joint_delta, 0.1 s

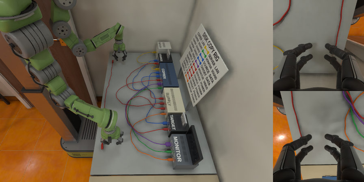R joints 33 -10 11 109 126 143 91, 350 -357 860, -1 4 -100, 100 0 -1, 34, tips 18 -25 147, 18 25 147, -18 25 147, -18 -25 147. L joints 30 -23 32 97 130 136 99, 349 340 861, -1 -3 -100, -100 -1 1, 34, tips 18 25 146, 18 -25 147, -18 -25 147, -18 25 146. Torso joints 794. Base. Camera 456 -680 1677, 3 63 -77, 100 -1 2

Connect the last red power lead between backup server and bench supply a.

R498504498495501498505501t500500500i500500500m500500500r500500500 L498505498496500499503499t500500500i500500500m500500500r500499500 B459500499
